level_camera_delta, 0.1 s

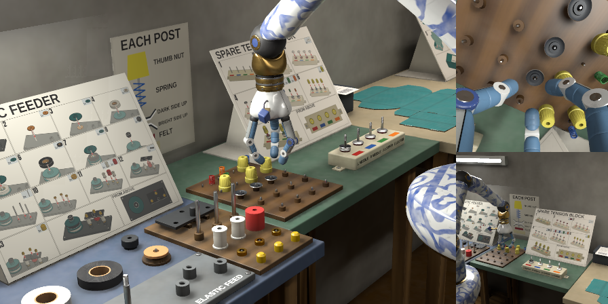R 75 509 1450, 1 100 0, -75 1 66, 36, tips 0 -26 147, 23 13 147, -22 13 147. Base. Camera 582, -1 32 95, 100 4 0

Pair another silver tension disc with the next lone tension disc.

R496513498500500501499t500499500i500500500m500500500 B500500500
